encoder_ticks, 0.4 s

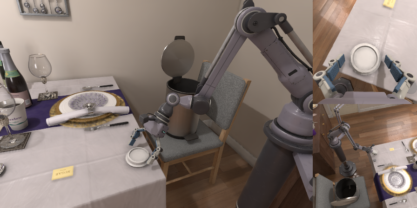R joints -11 51 163 33 67 121, 487 219 21, 29 57 -77, 89 -45 1, 106. Camera 271 641 504, 31 -81 -49, -92 -38 6
1920,2623,3901,2427,2805,3420,106

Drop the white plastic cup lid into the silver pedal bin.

1916,2646,3912,2426,2802,3424,93
